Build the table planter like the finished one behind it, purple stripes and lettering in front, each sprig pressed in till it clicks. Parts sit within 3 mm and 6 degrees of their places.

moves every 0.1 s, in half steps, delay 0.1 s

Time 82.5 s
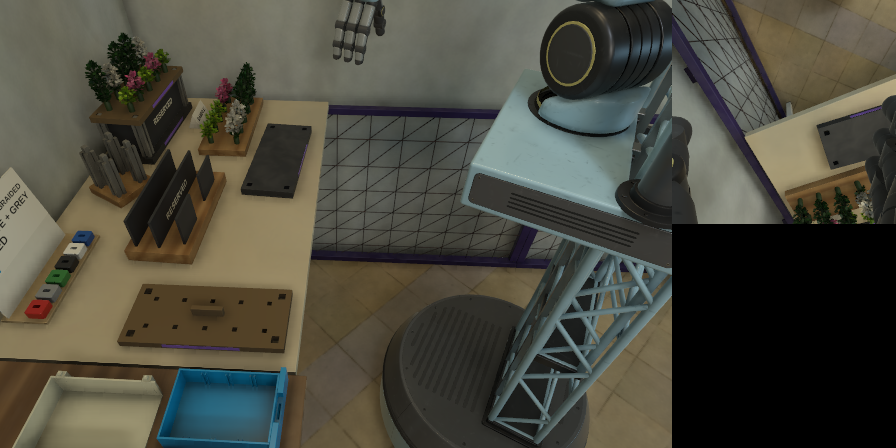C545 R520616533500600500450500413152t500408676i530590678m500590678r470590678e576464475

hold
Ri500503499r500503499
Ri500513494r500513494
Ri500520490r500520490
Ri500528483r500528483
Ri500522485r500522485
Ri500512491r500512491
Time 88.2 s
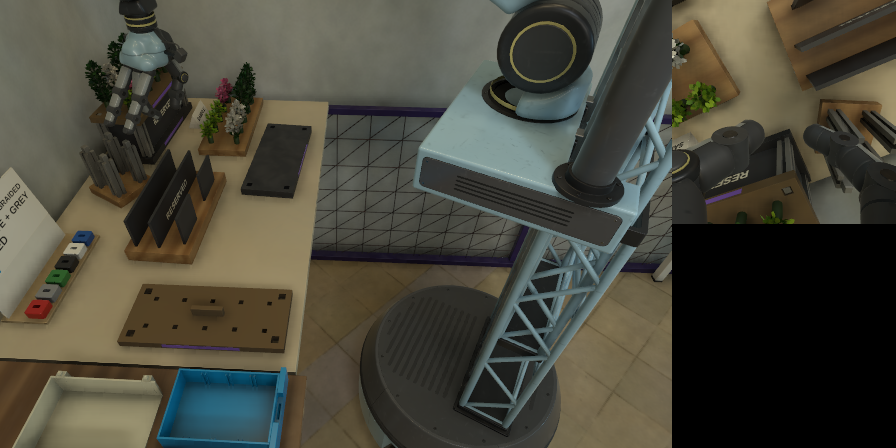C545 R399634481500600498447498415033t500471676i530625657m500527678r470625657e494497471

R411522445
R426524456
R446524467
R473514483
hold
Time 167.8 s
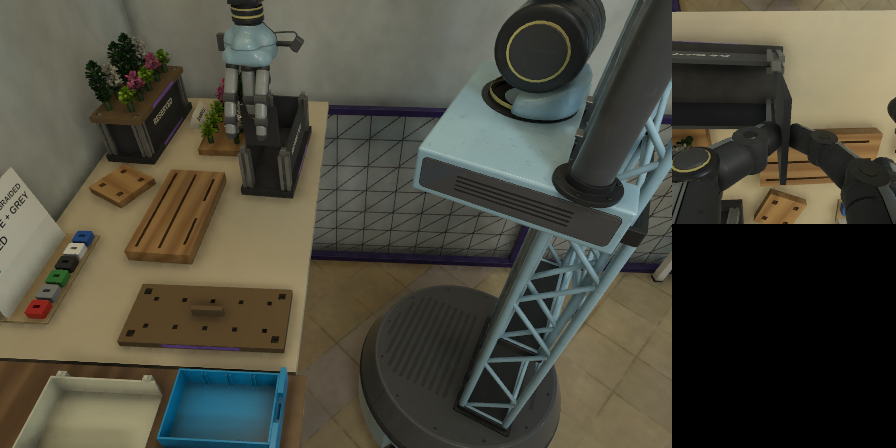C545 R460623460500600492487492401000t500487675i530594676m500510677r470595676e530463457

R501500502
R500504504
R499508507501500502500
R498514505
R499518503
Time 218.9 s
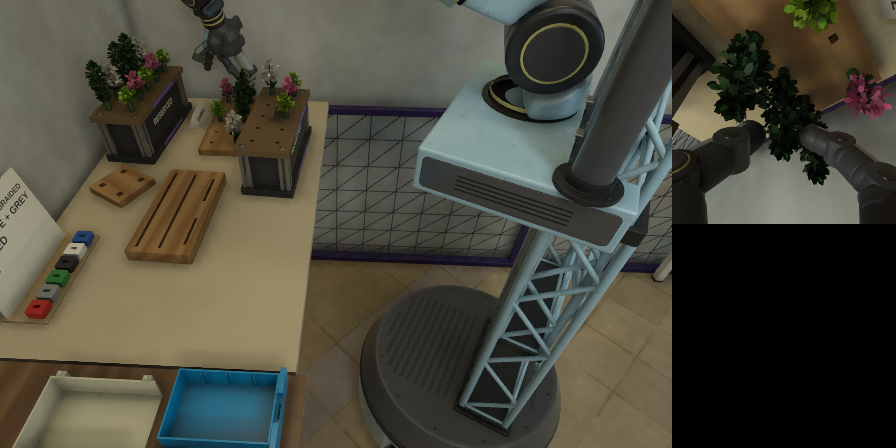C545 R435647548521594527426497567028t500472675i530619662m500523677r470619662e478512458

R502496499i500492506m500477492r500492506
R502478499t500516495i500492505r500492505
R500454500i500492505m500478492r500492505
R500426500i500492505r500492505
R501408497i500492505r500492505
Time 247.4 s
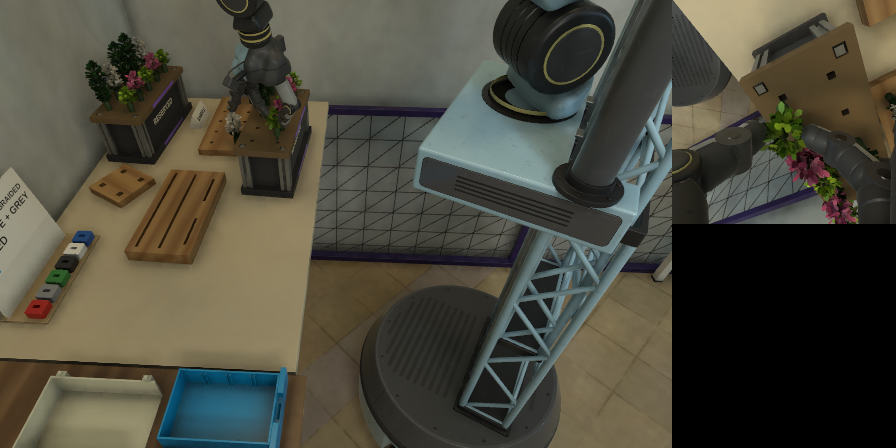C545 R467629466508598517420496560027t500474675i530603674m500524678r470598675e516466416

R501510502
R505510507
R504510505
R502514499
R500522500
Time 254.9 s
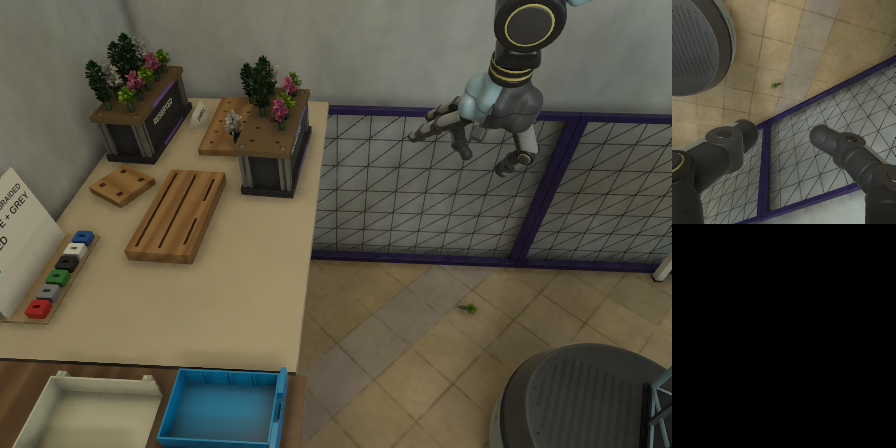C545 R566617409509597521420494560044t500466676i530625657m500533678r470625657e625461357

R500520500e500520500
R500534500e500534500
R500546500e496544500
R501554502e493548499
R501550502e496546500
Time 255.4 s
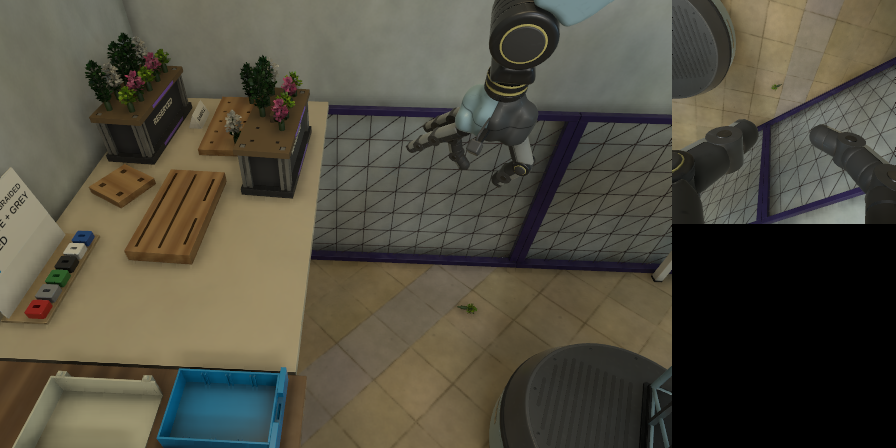C545 R566624409509597521420495560044t500466676i530625657m500533678r470625657e624467357

R500542500e500542500
R500538500e503540501
R500542500e500542500
R500542500e502542499
R500542500e500542500
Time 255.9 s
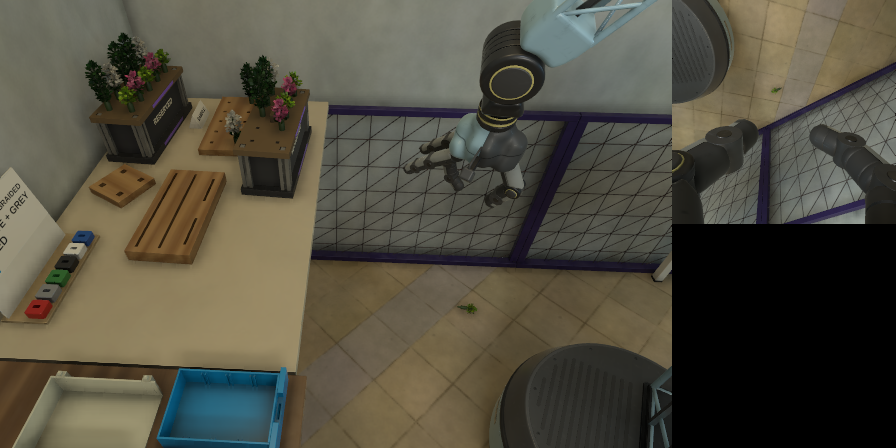C545 R566636409509597521420494560044t500466676i530625657m500533678r470625657e623479357

R501538502e503540501
R501538502e503540501
R500534500e507538501
R500522500e509530500
R500508500
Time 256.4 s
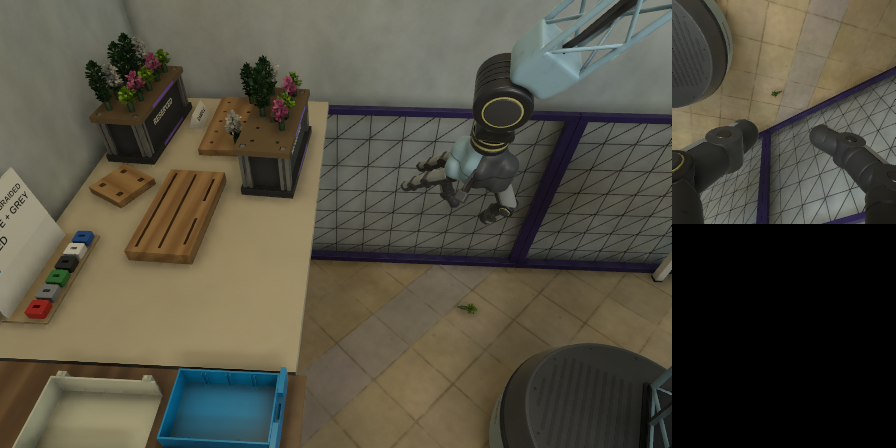C545 R566647409509597521420494560044t500466676i530625657m500533678r470625657e624490357

hold
hold
hold
hold
R508522518494504496500
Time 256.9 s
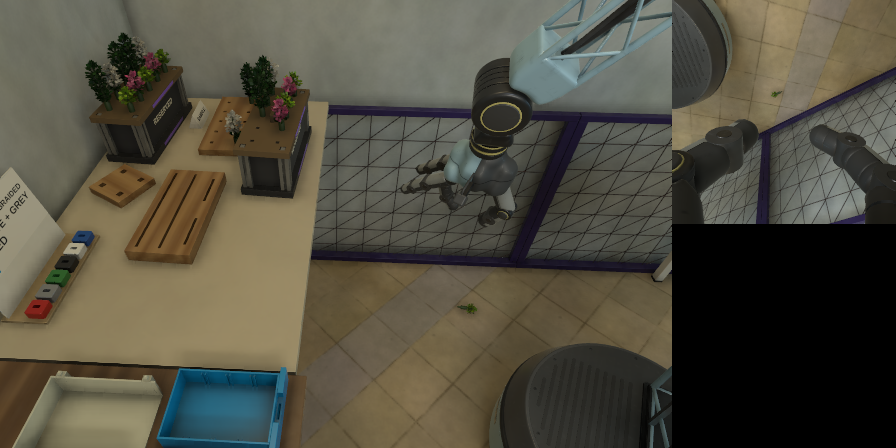C545 R566648409509597521420494560044t500466676i530625657m500533678r470625657e625492357

R514546537489508490500
R518560551484510489500e433538547
R519562548483512490500e435540557
R523562547482512493500e441540569
R523564547480512494500e449540579
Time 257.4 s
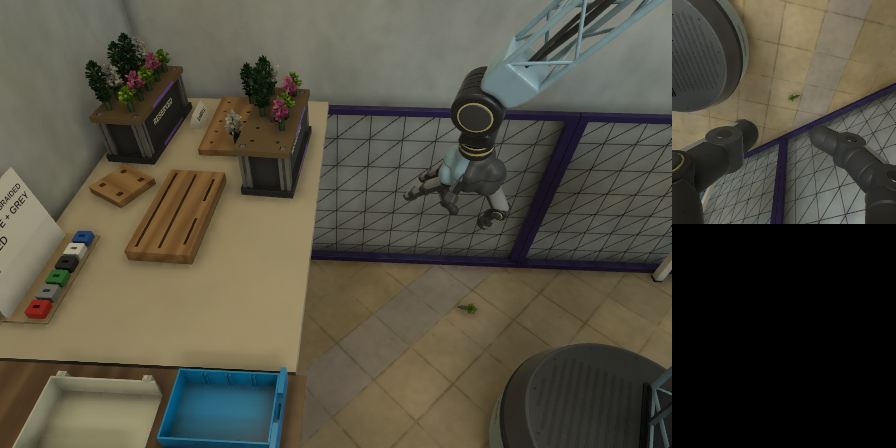C545 R570659417517598510425507565044t500465676i530625657m500533678r470625657e612499366

R524564544479512496500e454542585
R525574548476514500500e448554586
R528584555472516501500e440570587
R527582552473516503500e453568597
R524570544476514506500e476556606
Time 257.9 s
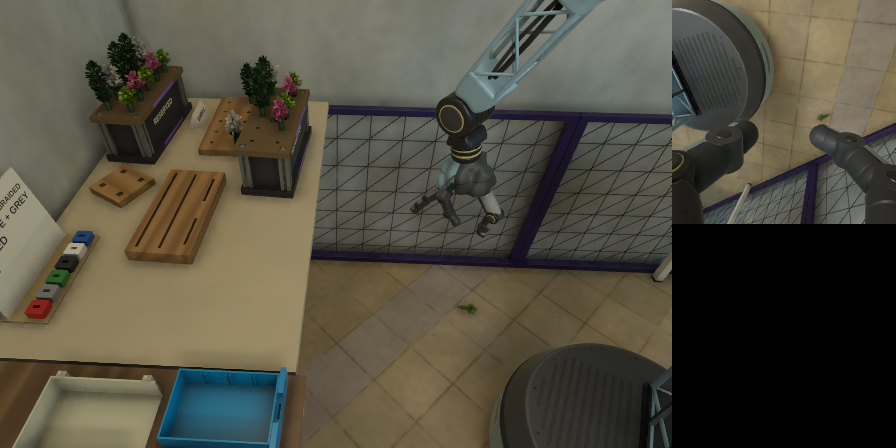C545 R577678430521597487434524571044t500465676i530625657m500533678r470625657e597513388

R525564542478514510500e489552605
R524566540479516511500e488558597
R522568541480516513500e496560602
R524568540480516515500e513556614
R525566542481518517500
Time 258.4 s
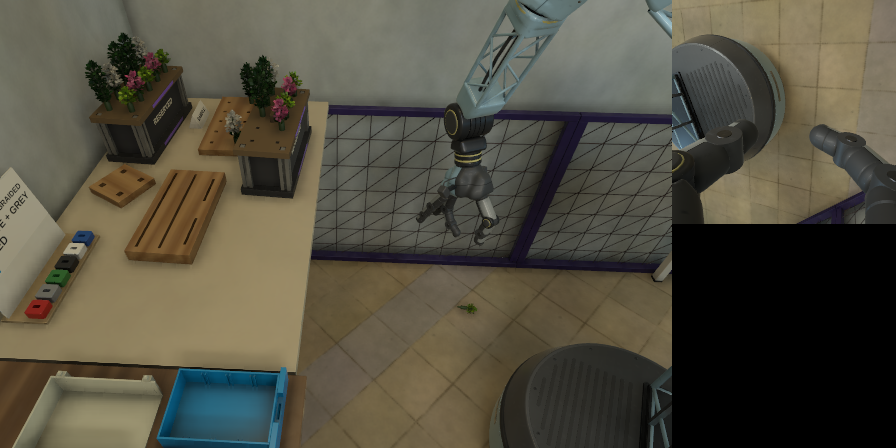C545 R582697440511593465441534573044t500465676i530625657m500533678r470625657e592529414

R523566542484520518500
R524566544485520522500
R525566543488520523500
R526564545488522523500
R524564546491522524500e576568609
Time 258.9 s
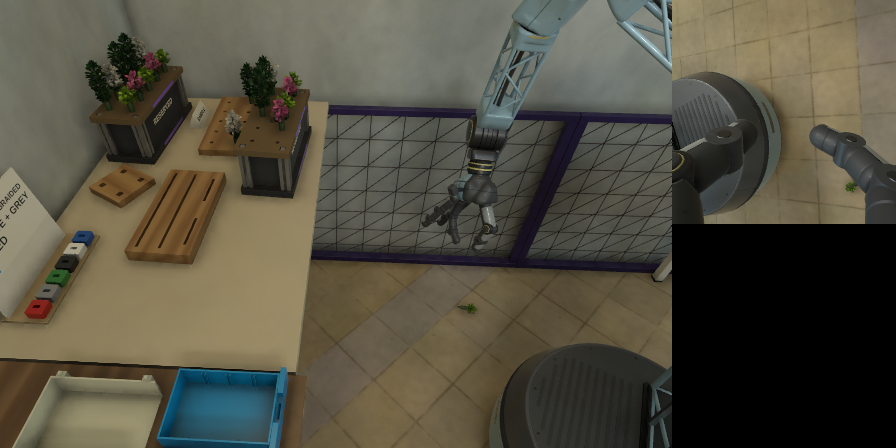C545 R588715451489587451448537577044t500465676i530625657m500533678r470625657e603545447

R528564549493524525500e584568603
R530562550496524526500e595568598
R534562553499526527500e606570593
R535562555500528526500
R537560554502528525500
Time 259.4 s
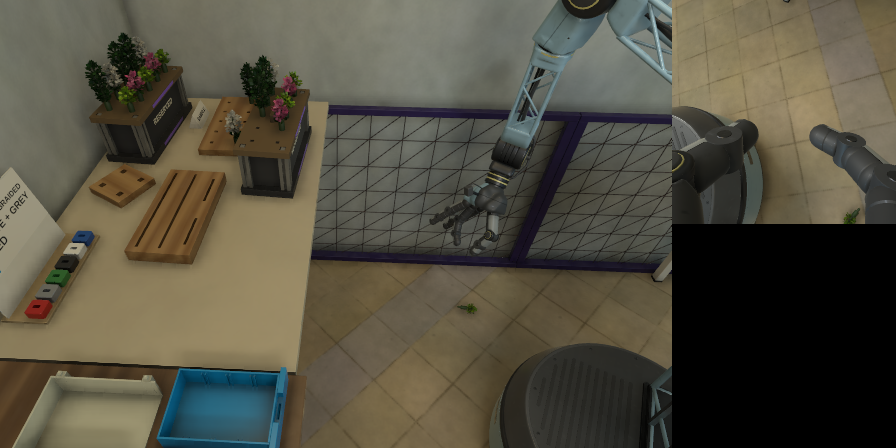C545 R595732464460578451457531585044t500465676i530625657m500533678r470625657e625565473

R539558555506528524500
R544556555508530523500
R545556554510530522500
R549554553511530519500e618576536
R551552552512530517500e611574526
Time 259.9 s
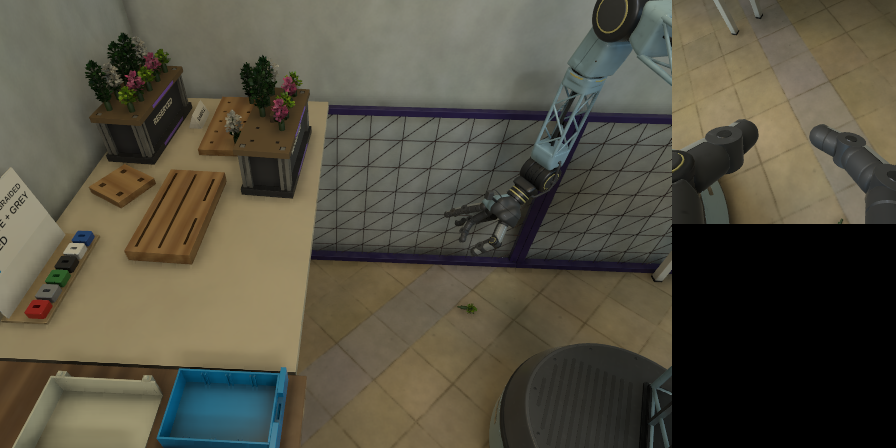C545 R605747478434568468474519595044t500465676i530625657m500533678r470625657e657585490

R555552552513532516500e615574518
R562554552515534515500e620576511
R565554550516534513500e616574502
R568552547517532510500e602574495
R568548542517532508500
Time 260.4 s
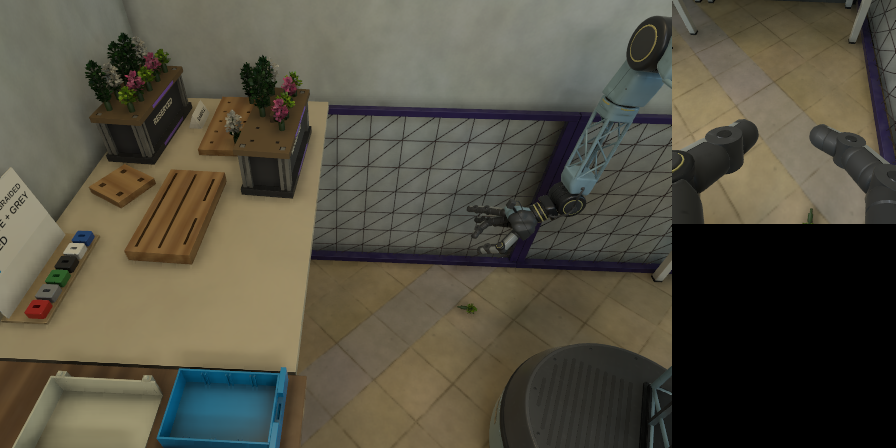C545 R620761493420560497500506600044t500465676i530625657m500533678r470625657e687605494

R569546538516532506500
R569544533514530503500
R566540530516528502500
R556534524513524501500
R546526515509520500500
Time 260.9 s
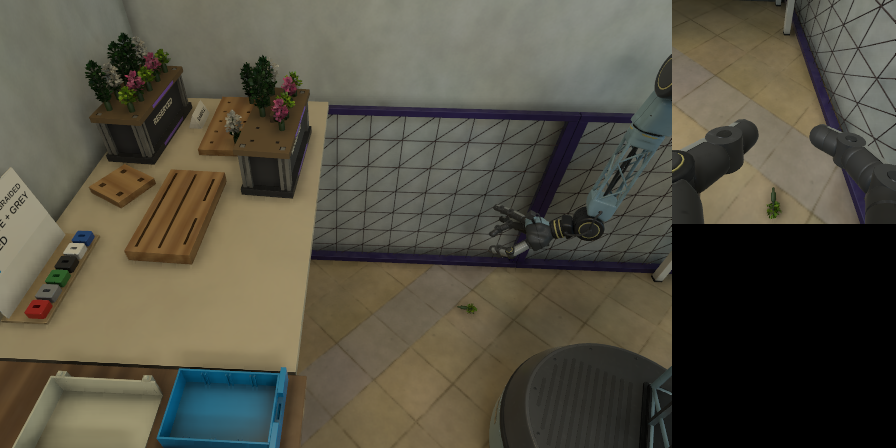C545 R638773504420554527527492596044t500465676i530625657m500533678r470625657e709621490

R528516510506512498500
hold
hold
hold
hold
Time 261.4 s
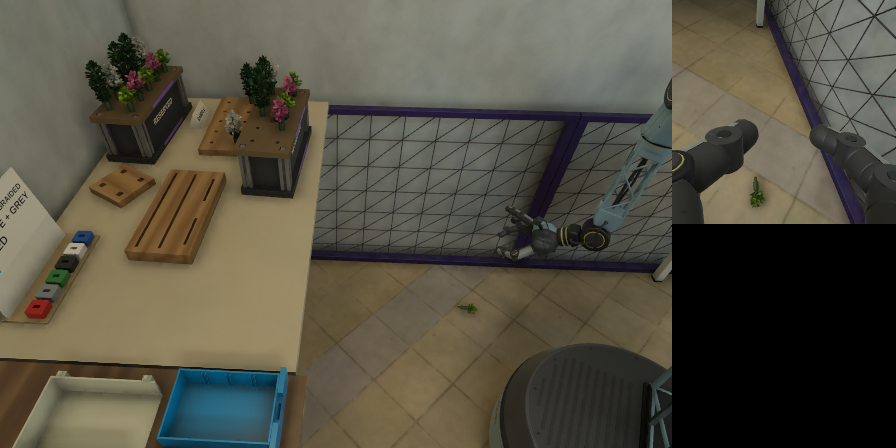C545 R644777506424553537536487592044t500465676i530625657m500533678r470625657e714626488

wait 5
R499506498e500508500
R499514498e500516500
R500522500e500524500
R498528501e500530500
R500536500e500538500
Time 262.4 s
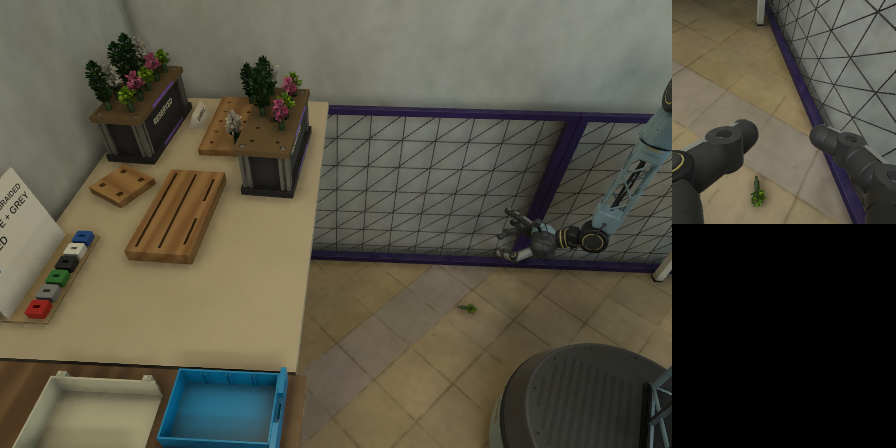C545 R644780506424553537536488592044t500465676i530625657m500533678r470625657e714629488

R500544500e500546500
R500550500e497552499
R500548500e497550499
R500542500e500544500
R500542500e500544500
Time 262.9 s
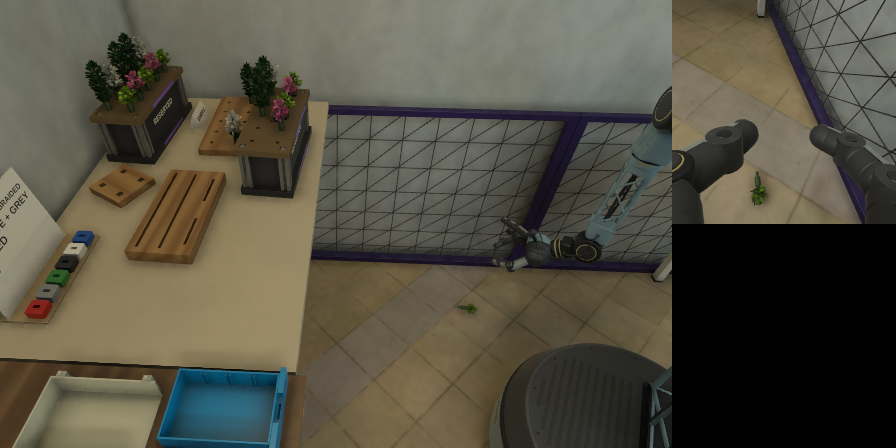C545 R644792506423553537536488593044t500465676i530625657m500533678r470625657e714641488

R500542500e500544500
R500542500e500544500
R500542500e500544500
R500540500e500542500
R500538500e500540500
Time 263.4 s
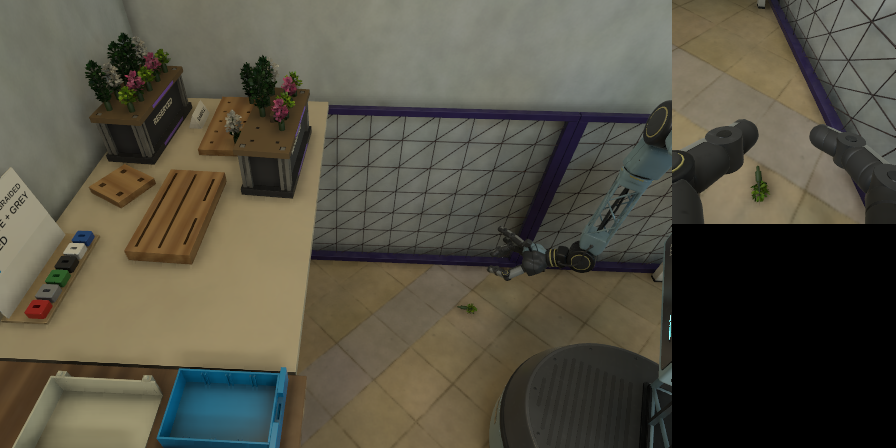C545 R644803506424553537536488593044t500465676i530625657m500533678r470625657e714653488

R500538500e500540500
R500538500e500540500
R500538500e500540500
R500538500e500540500
R500538500e500540500
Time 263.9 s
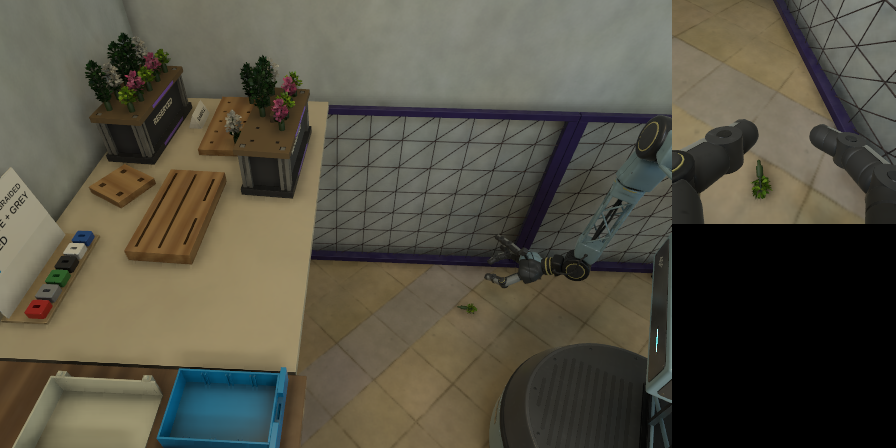C545 R644814506424553537536488593044t500465676i530625657m500533678r470625657e714663488

R500538500e500540500
R500538500e500540500
R500538500e500540500
R500540500e500542500
R500542500e498544501
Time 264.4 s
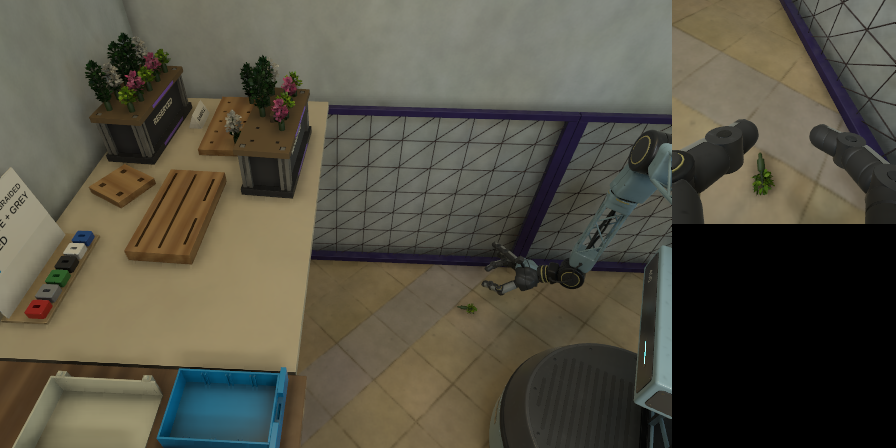C545 R644824506424553537536488593044t500465676i530625657m500533678r470625657e714673488

R500542500e498544501
R500540500e500542500
R500540500e500542500
R499542498e500544500
R499544498e500546500
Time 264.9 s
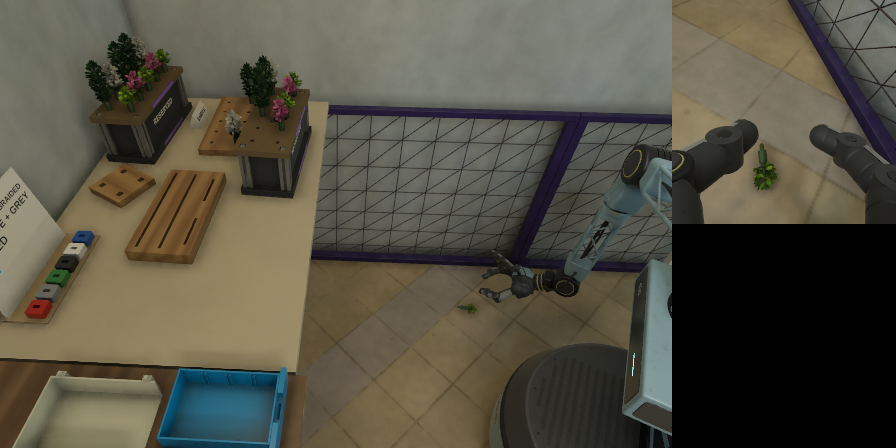C545 R644835506424553537536488593044t500465676i530625657m500533678r470625657e714685488

R500544500e500546500
R500544500e500546500
R500540500e500542500
R500536500e500538500
R500528500e501530502
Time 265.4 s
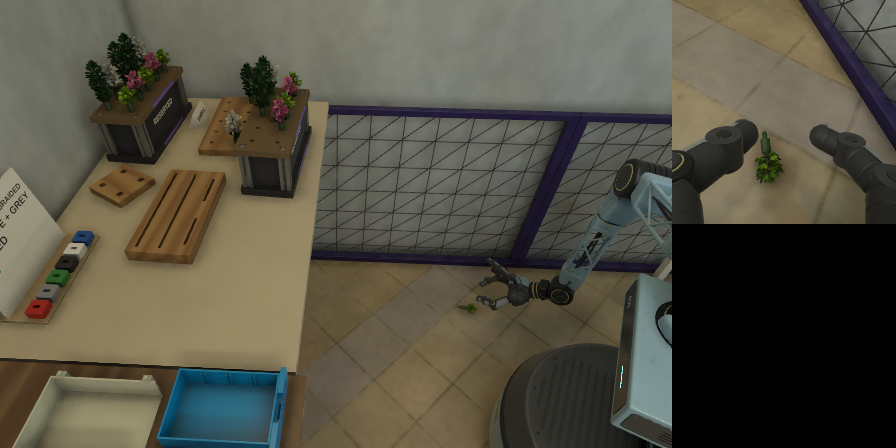C545 R644847506424553537536488593044t500465676i530625657m500533678r470625657e714696488

R500520500e501522502
R500510500e498516501
hold
hold
R500502500
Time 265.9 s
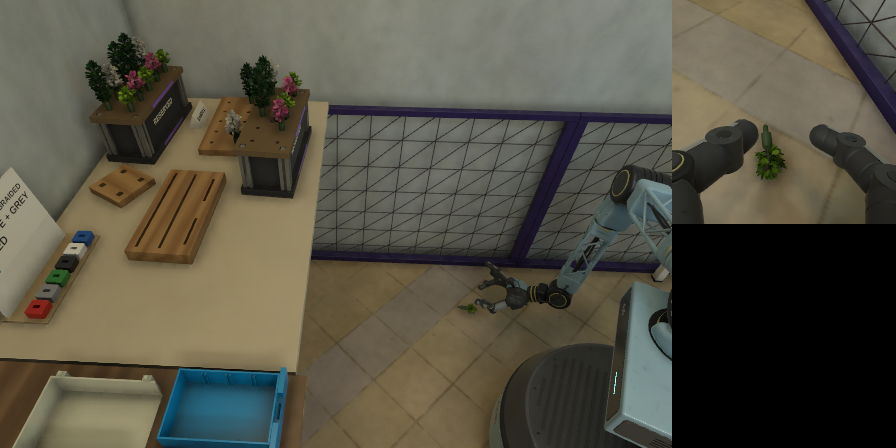C545 R644852506423553537536487592044t500465676i530625657m500533678r470625657e714701488

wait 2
R500504500
R500516500e502518499
R500532500e502534499
R500544500e502546499
R500546500e500548500
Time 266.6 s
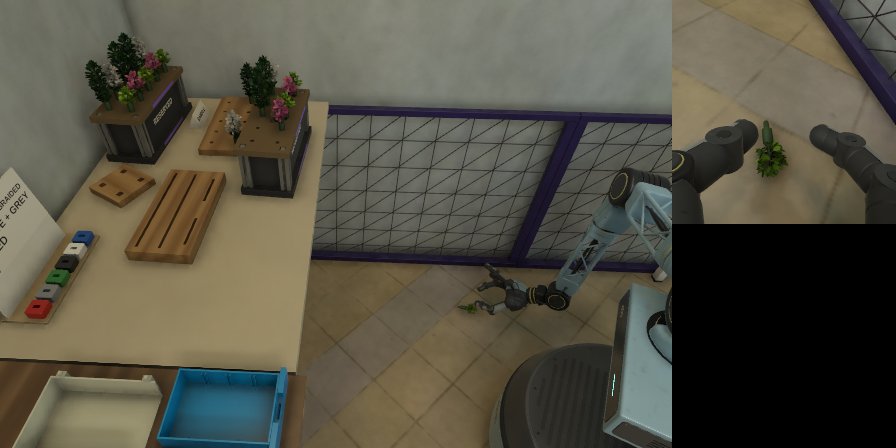C545 R644856506424553537536488593044t500465676i530625657m500533678r470625657e714705488

R500542500e500544500
R500530500e501532502
Re503512501
hold
hold
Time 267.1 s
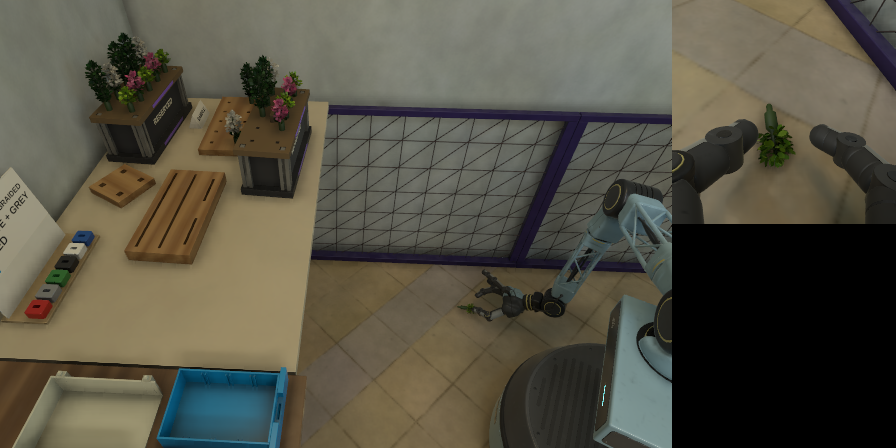C545 R644865506424553537536488593044t500465676i530625657m500533678r470625657e714714488

hold
hold
R498504501502494506500
R498508501504486509500
R496516500505480511500
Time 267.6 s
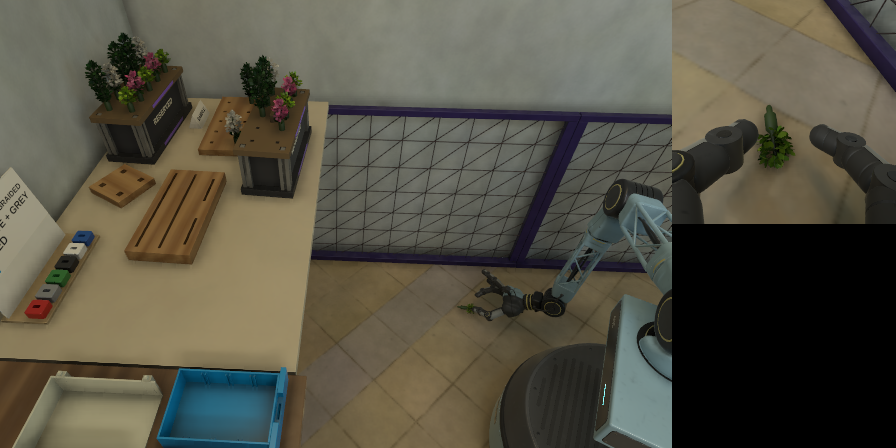C545 R644864506422552536535487593044t500465676i530625657m500533678r470625657e714714488

R494520502506476513500
R497530499503480512500
R498536501502486510500t500502500m500498500
R497540499501492506500t500503499i500499501m500496499r500499500
R500536500t500506499i500495505m500491498r500497503
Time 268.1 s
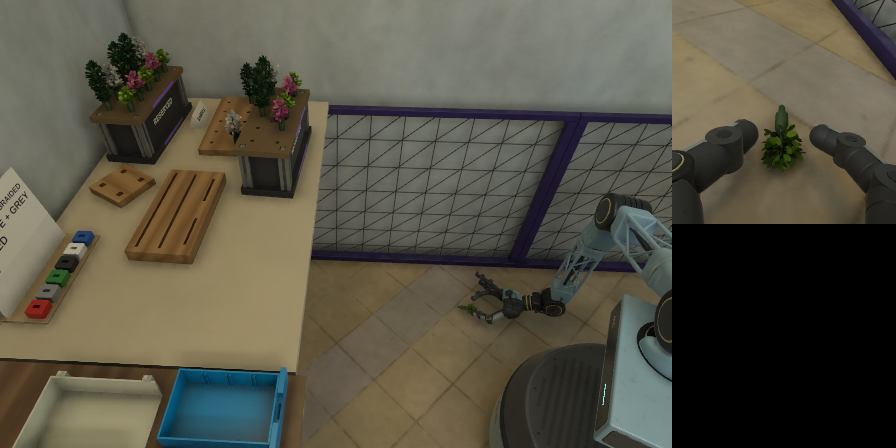C545 R642871506412542523519487597044t500466676i530625657m500533678r470625657e711726485

R500522500t500501500i500500501m500499500r500500499
hold
Ri500502498r500501499
Rt500501500m500499500
Rt500505500m500496500
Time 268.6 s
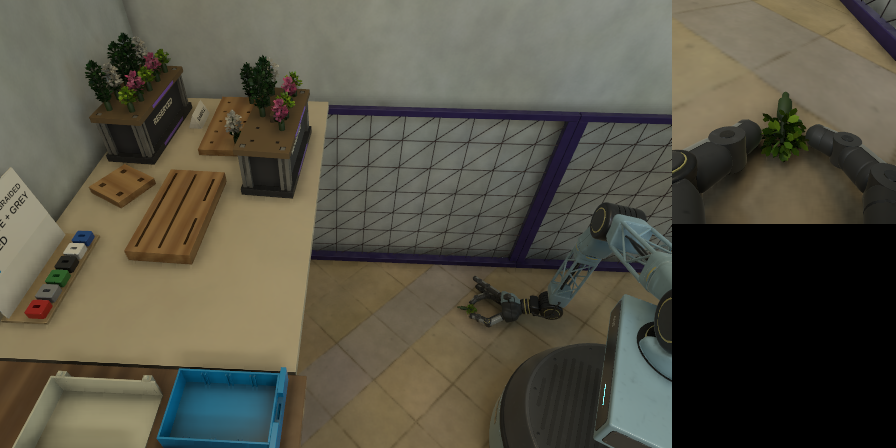C545 R642876506411541522518487598038t500468676i530623658m500530678r470620661e710732484

hold
Rt500505500m500496500
Rt500502499
Rt500507498i500499500m500488496r500499501
Rt500512496i500496504m500479493r500495504
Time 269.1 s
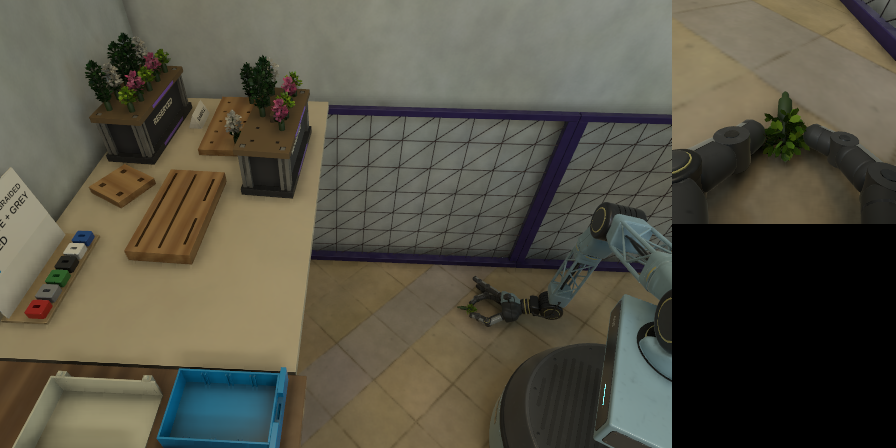C545 R642876506411541522518487598032t500472676i530622659m500527678r470623659e710732484

Rt500514495i500493506m500477491r500491507
Rt500516495i500493505m500477492r500491507
Rt500516495i500493505r500492506
Rt500516495i500493505m500478492r500492505
Ri500493505m500477491r500492505
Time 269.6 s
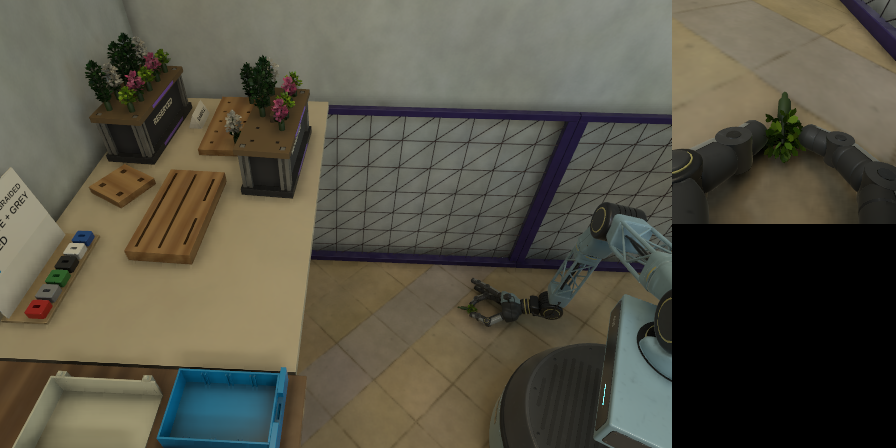C545 R642876506412541522518487598025t500475675i530612667m500523677r470613666e710732484

Ri500494504r500493505
Ri500498501r500492505
R500496500r500495503
R500492500i500499500r500501499e496490502
R500484500i500497502r500500499e496484500
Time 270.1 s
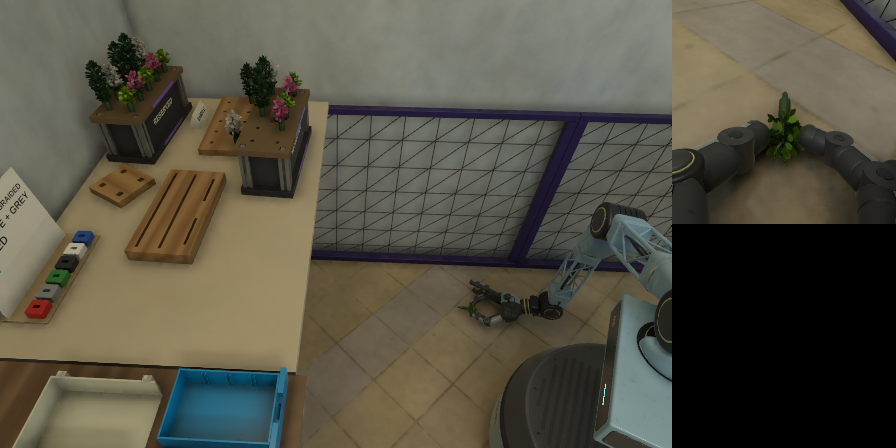C545 R642875506412541522518487597022t500476675i530606671m500522677r470602674e710732484

R500476500i500496502r500499500e497476499
R500470500i500496502r500497502e500470500
R500466500i500498501r500495502e500466500
R500460500i500497501r500496502e500458500
R500454500e501452502
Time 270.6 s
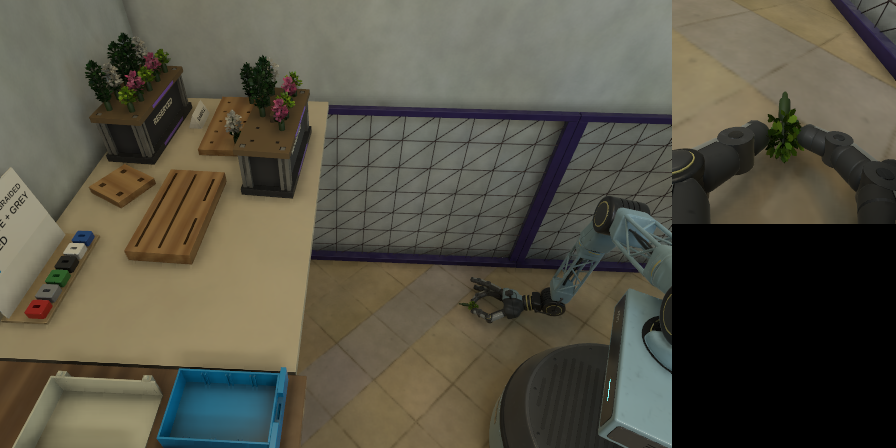C545 R642869506412541522518487598022t500476675i530601674m500522677r470600674e710725484

R500450500i500497501r500497501e502450504
R501456502i500496502e501454502
R501462502e500460500
R499464498e500464500
R500462500e500464500
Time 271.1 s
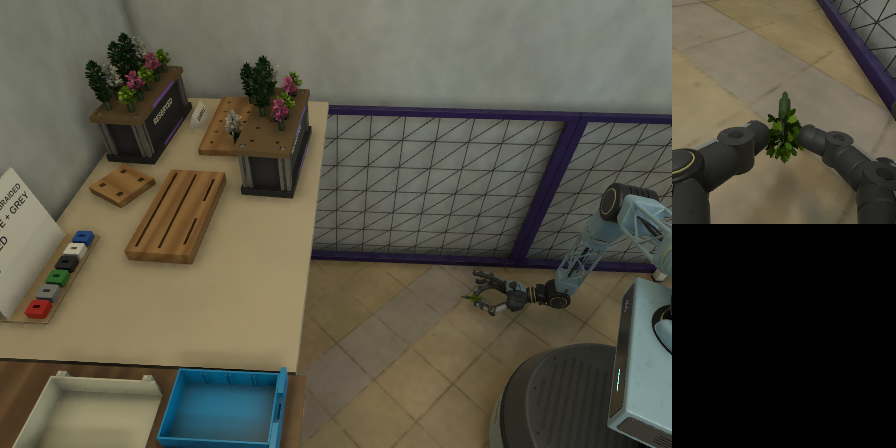C545 R642857506412541522518487598022t500476675i530596676m500522677r470595676e710713484

R500462500e500462500
R500464500e500462500
R500466500e499466498
R500464500e499462498
R500458500e500458500
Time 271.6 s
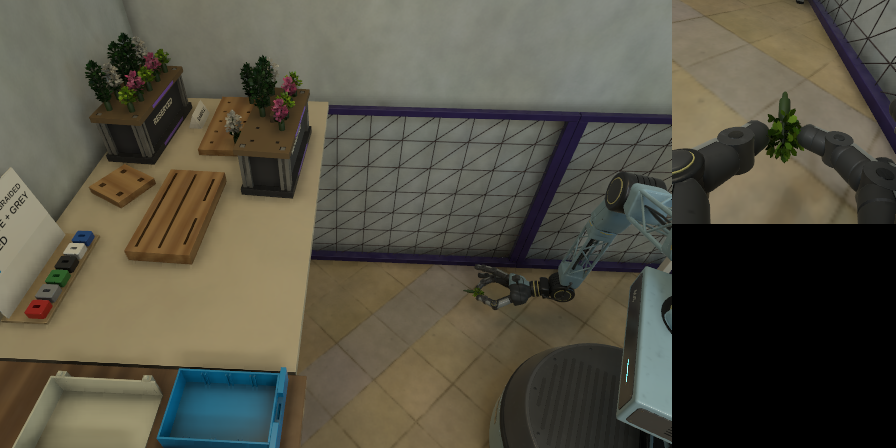C545 R642847506412541522518487598022t500476675i530595676m500522677r470595676e710703484

R500458500e500458500
R500456500e500456500
R500458500e500458500
R500460500e500458500
R500460500e500460500
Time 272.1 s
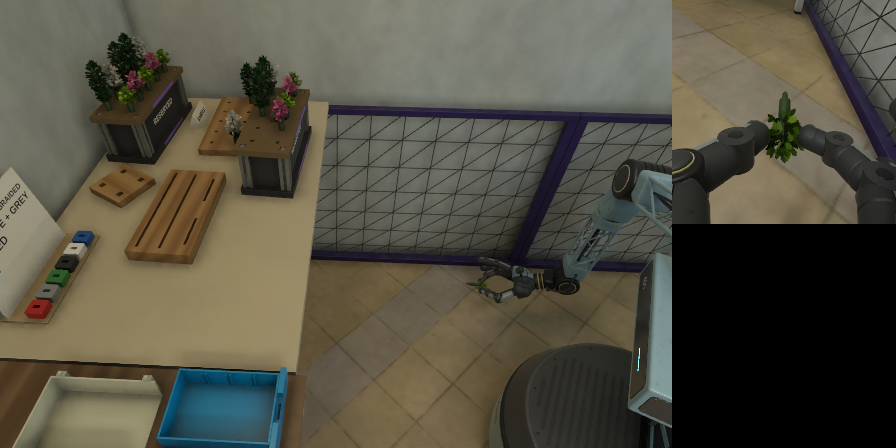C545 R642836506412541522518487597022t500476675i530595676m500522677r470595676e710692484

R500460500e500460500
R500464500e500464500
R499468498e500466500
R500468500e500468500
R500466500e500466500
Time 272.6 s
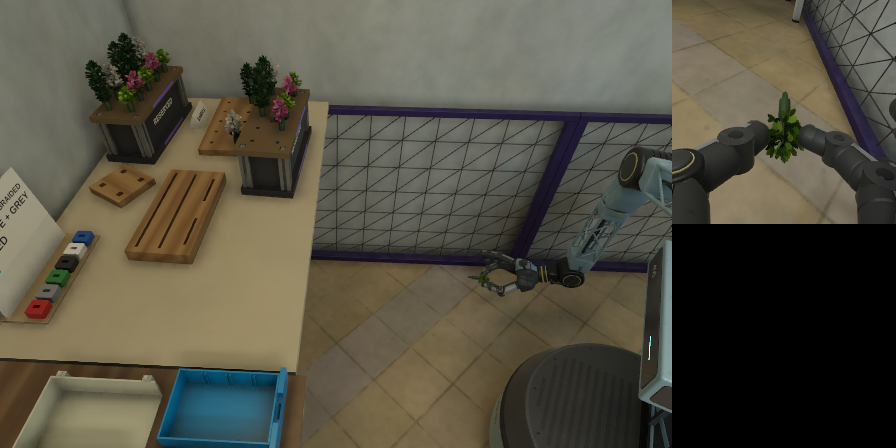C545 R642826506412541522518487598022t500476675i530595676m500522677r470595676e710682484

R500464500e500464500
R500464500e500464500
R500466500e499466498
R500462500e500462500
R500462500e500462500
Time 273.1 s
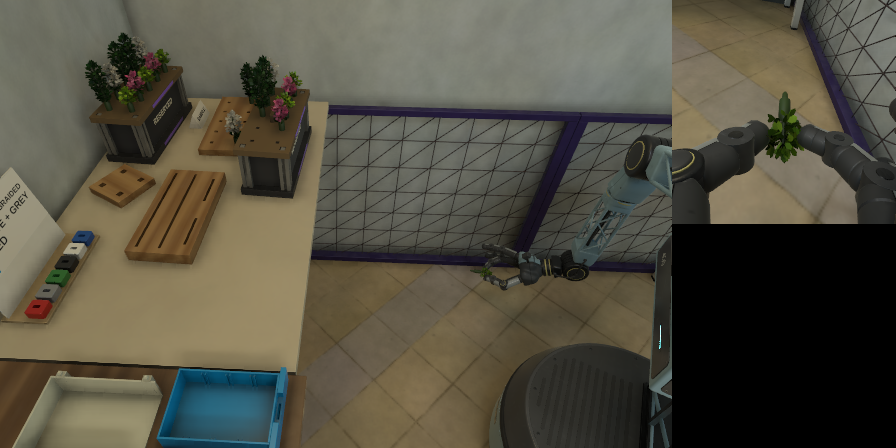C545 R642817506412541522518487598022t500476675i530595676m500522677r470595676e710673484

R500462500e500462500
R500464500e499462498
R500460500e500458500
R500460500e500460500
R500458500e500458500
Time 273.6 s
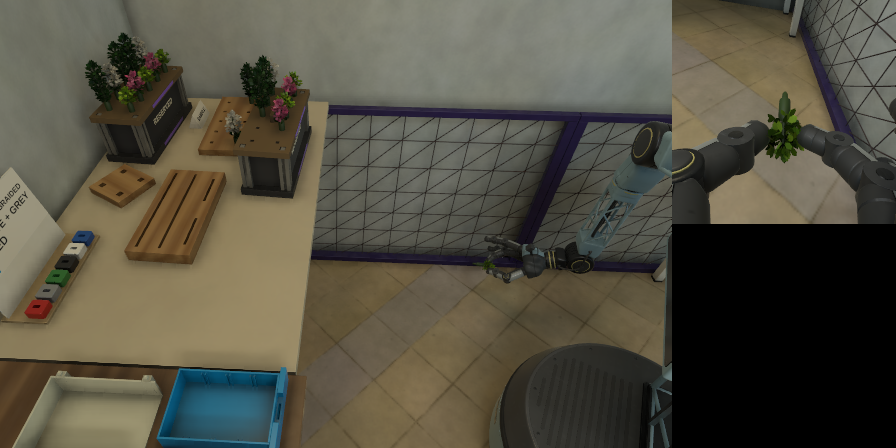C545 R642806506412541522518487598022t500476675i530595676m500522677r470595676e710662484

R500458500e500458500
R500460500e500458500
R500460500e500460500
R500458500e500458500
R500458500e500458500
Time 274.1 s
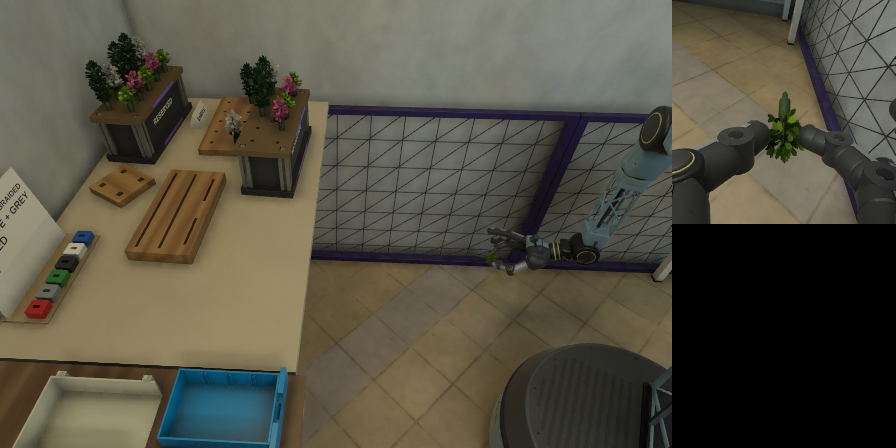C545 R642795506412541522518487598022t500476675i530595676m500522677r470595676e710651484

R500460500e500460500
R500462500e500462500
R500464500e500462500
R500464500e500464500
R500464500e500464500
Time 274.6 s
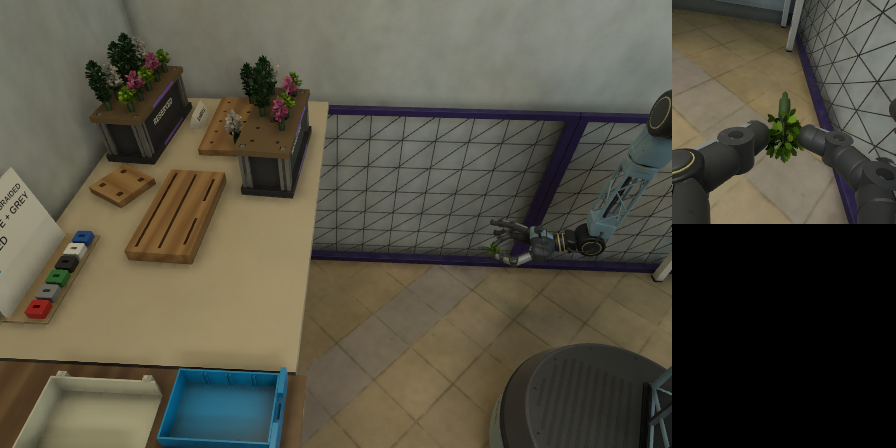C545 R642785506412541522518487598022t500476675i530595676m500522677r470595676e710641484

R500466500e499466498
R499472498e498470496
R497478499e498478496
R500484500e499484498
R500490500
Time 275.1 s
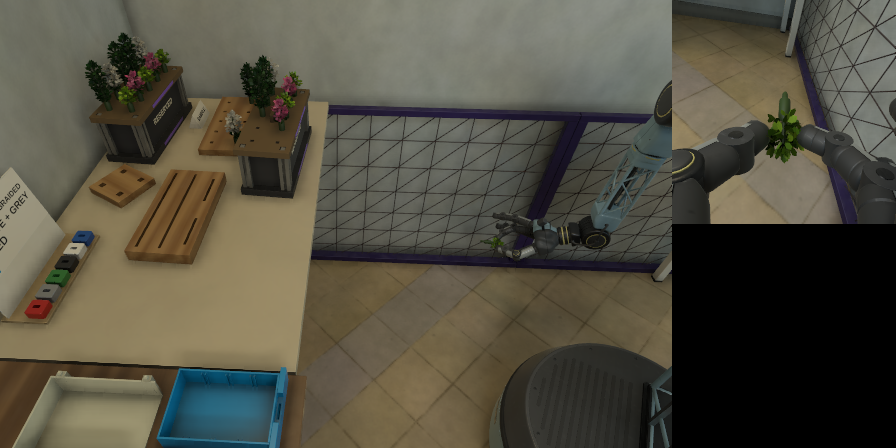C545 R642777506412541522518487598022t500476675i530595676m500522677r470595676e710633484

hold
hold
hold
R480482498497492499500
R456462495492484501500
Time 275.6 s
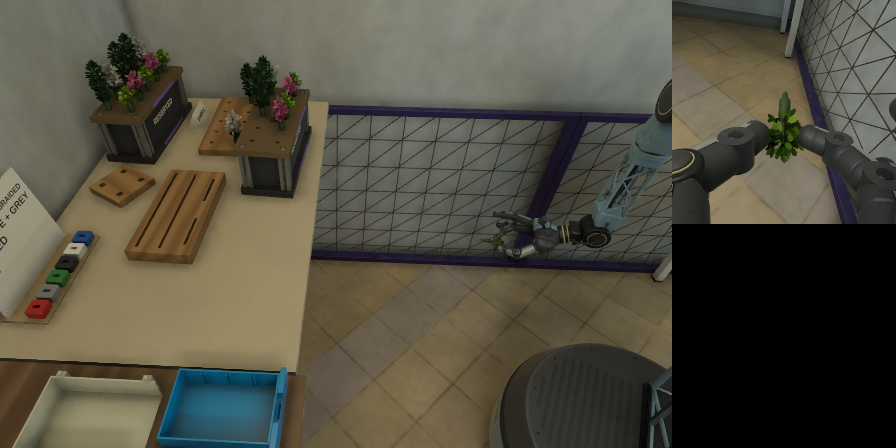C545 R642776506411541521518487598022t500476675i530595676m500522677r470595676e710632484

R434442489487476501500
R422432481485470500500
R421428478484468498500
R426430475483468496500
R431432471484470494500e407428516
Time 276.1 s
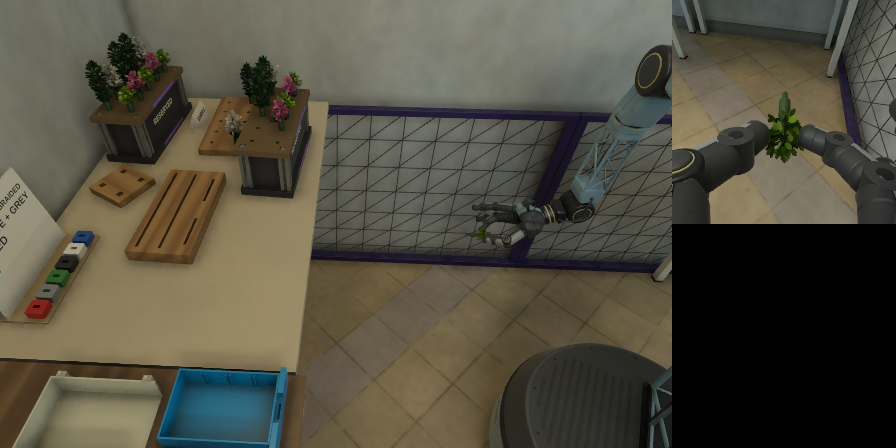C545 R624760501410543495494500600022t500476675i530595676m500522677r470595676e694617491

R432434469486470493500e402426510
R431432462485470491500e399428504
R430428459484468489500
R433426455485468487500
R437428451487468484500
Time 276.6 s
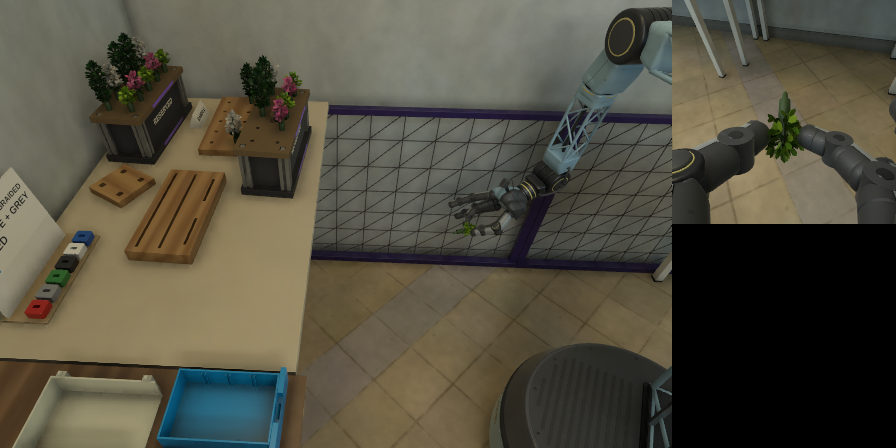C545 R606742491419548465468515594022t500476675i530595676m500522677r470595676e668597493

R440426448488468481500
R443424444489468481500e384416463
R447426442490468478500
R451430443492470477500
R455428441494470476500
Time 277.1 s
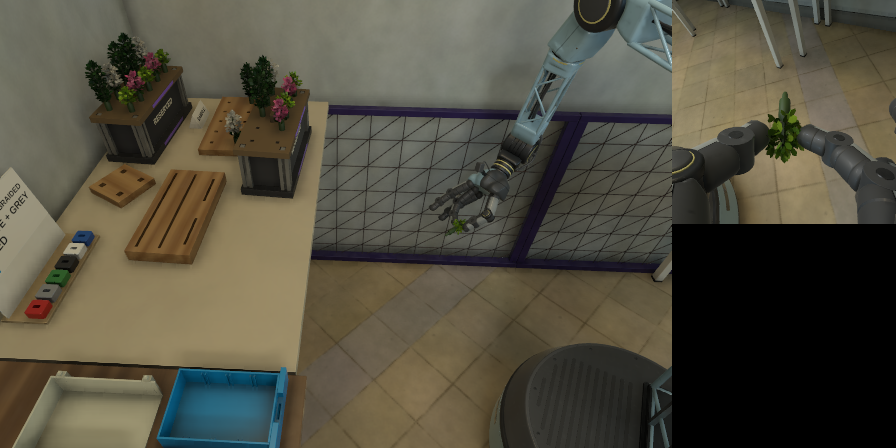C545 R592722476442556441448531580022t500476675i530595676m500522677r470595676e640575485

R458426440496470476500
R463428440500472474500
R469432444502474475500e412428423
R471430443504474474500e414428413
R472428440506472473500e419426404
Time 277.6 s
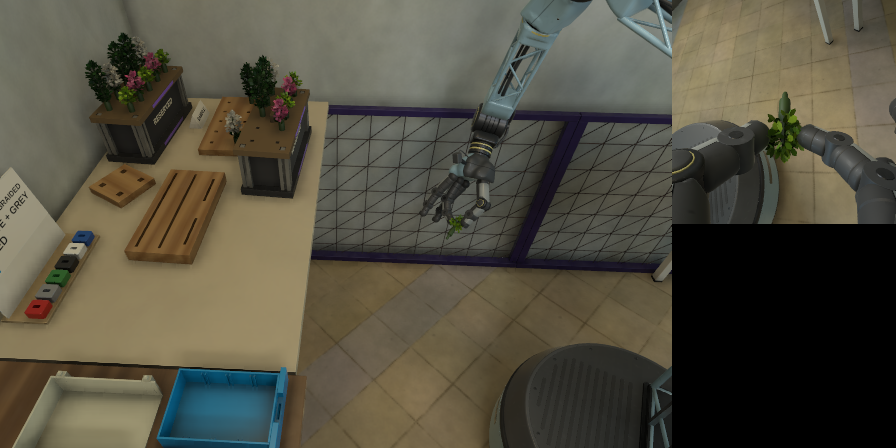C545 R583704461471565430439544566022t500476675i530595676m500522677r470595676e615554468

R474428441510474472500e428426398
R480428443512476473500e434428393
R481428445515476474500
R482428444517476475500
R484428448520478476500
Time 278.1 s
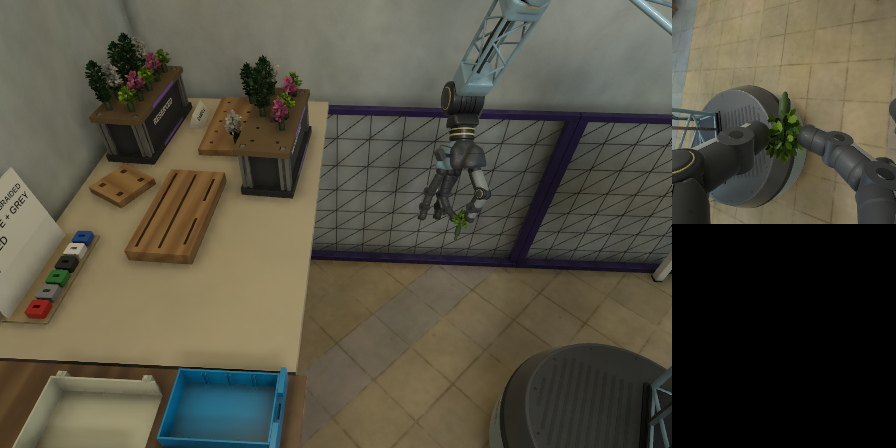C545 R577685446503576435438552558022t500476675i530595676m500522677r470595676e597534441

R487428451521480478500
R488428453524480479500
R488428453524480481500
R489428455527482482500i500499500m500479492e494442376
R490428456530482485500e505442380
